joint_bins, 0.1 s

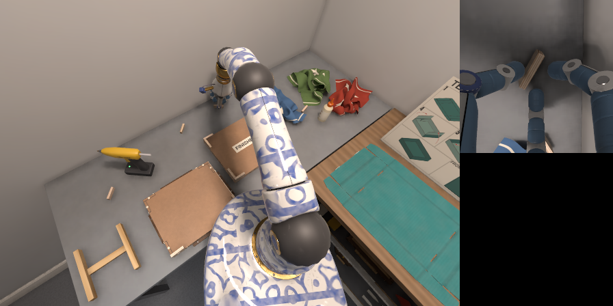R joints -10 67 -4 56 15 51 9, 698 125 30, 11 15 -98, 98 -17 8, 28, tips 0 -22 146, 19 11 147, -19 11 147. Torso joints 578. Base. Head -6 60. Camera 6 144 765, 49 -5 -87, -10 -100 0

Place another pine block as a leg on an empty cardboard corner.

128 129 128 128 128 127 128 51 128 128 128 128 128 128 128 128 128 128 128 128 128 128 128
